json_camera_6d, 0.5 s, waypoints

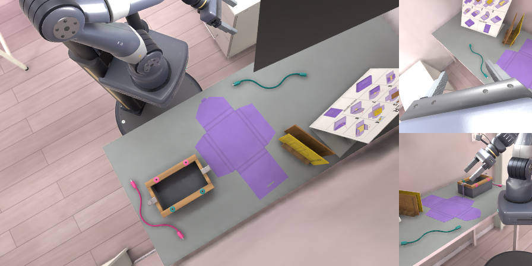R 108 -375 869, 76 16 63, -3 98 -21, 92. Camera 1142, -1 -17 -99
{"arm": {"position": [0.108, -0.375, 0.869], "rotation": [0.646, -0.146, -0.749, -0.026, 0.977, -0.213], "gripper": 0.092}}

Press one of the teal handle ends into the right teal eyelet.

{"arm": {"position": [0.125, -0.347, 0.927], "rotation": [0.535, 0.226, -0.814, -0.582, 0.797, -0.161], "gripper": 0.070}}
